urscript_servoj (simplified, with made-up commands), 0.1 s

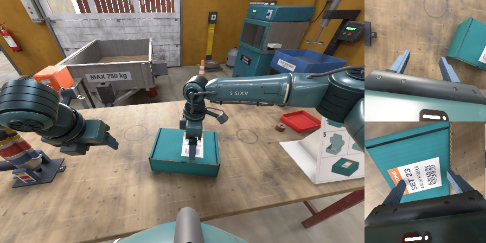R joints 97 16 -103 88 -78 80 -17, 451 -23 93, -7 1 -100, -100 5 7, 99. L joints 112 70 -103 142 77 -83 77, 368 242 173, 41 3 -91, 8 -100 0, 70. Torso joints 425. Base. Head 2 40. Camera 112 3 483, 77 3 -64, 3 -100 0
right: servoj([1.6967, 0.2796, -1.8007, 1.5375, -1.3660, 1.4006, -0.3008])
right: rq_move(25)
left: servoj([1.9586, 1.2152, -1.7965, 2.4701, 1.3525, -1.4496, 1.3496])
left: rq_move(92)
set_torso([0.425])
set_base([0.000, 0.000, 0.0000])
set_head([0.0332, 0.6983])

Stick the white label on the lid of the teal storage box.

right: servoj([1.6861, 0.2796, -1.8090, 1.5404, -1.3631, 1.4032, -0.2988])
right: rq_move(8)
left: servoj([1.9591, 1.2115, -1.7956, 2.4647, 1.3558, -1.4500, 1.3477])
set_torso([0.424])
